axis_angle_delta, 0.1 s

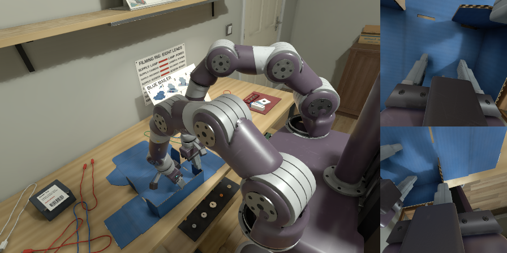R 405 -36 89, -14 -6 -99, -21 -97 8, 0. L 466 35 18, -7 -30 -95, -98 21 0, 65. Base. Camera 24 469 751, 50 -64 -58, -82 -56 -9

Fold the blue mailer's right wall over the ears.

right position: 0.0 -0.1 0.8; rotation: 0.68 -0.73 -0.07 0.3
left position: -0.1 0.0 -1.2; rotation: 0.06 0.98 0.21 0.4; gripper: 6.6
base: 0.0 0.0 0.0
